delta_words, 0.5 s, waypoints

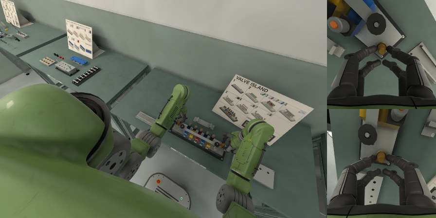R 378 720 229, -11 99 4, 30 0 95, 20, tips 19 -18 147, 18 17 147, -18 9 144, -18 -9 144. L 99 720 408, 1 100 -9, -98 0 -20, 20, tips 19 18 147, 18 -18 147, -18 -8 144, -18 10 144. Base. Camera 784, 0 82 57, 100 0 0

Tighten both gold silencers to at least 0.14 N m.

R left 5 down 2 away 18 tipaway 1 ccw 60 tipright 5 open 2t500500500i500502500m500508502r500491502 L left 13 down 3 near 12 tipaway 4 ccw 59 tipleft 4 open 3t500501500i500498500m500490503r500508502 B500500500
